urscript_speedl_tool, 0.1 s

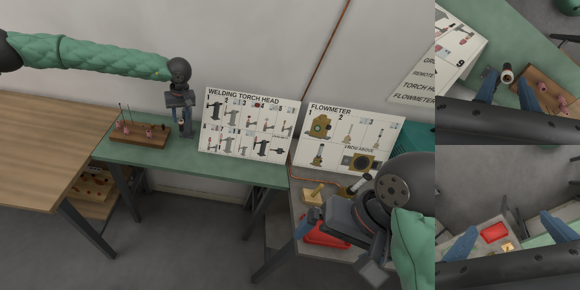R 255 392 122, 0 100 0, -92 0 38, 110. L -98 560 654, 0 100 0, -96 0 -27, 37. Base. Camera 1604, 7 73 68, 100 -10 0

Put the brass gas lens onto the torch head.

speedl(in_tool([0.000, 0.000, 0.000, 0.00, 0.00, 0.00]), a=5) # right
rq_move(0) # right
speedl(in_tool([-0.057, 0.044, -0.087, -0.02, 0.00, -0.71]), a=5) # left
rq_move(183) # left
set_base([0.000, 0.000, 0.00])
